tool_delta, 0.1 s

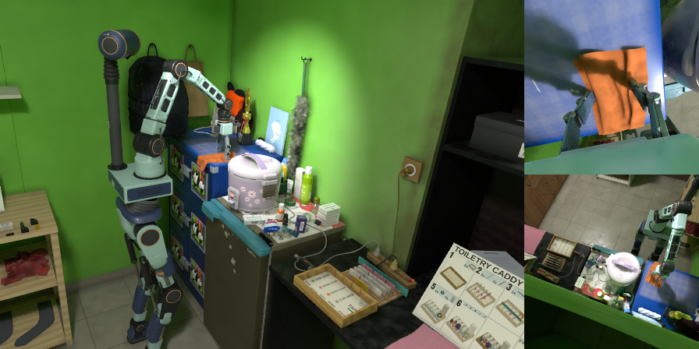R -161 730 2045, 0 100 0, 55 0 -83, 80. Base. Camera 920, 3 38 93, 100 -8 0

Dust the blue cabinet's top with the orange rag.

R500500502499499500490 B500500500
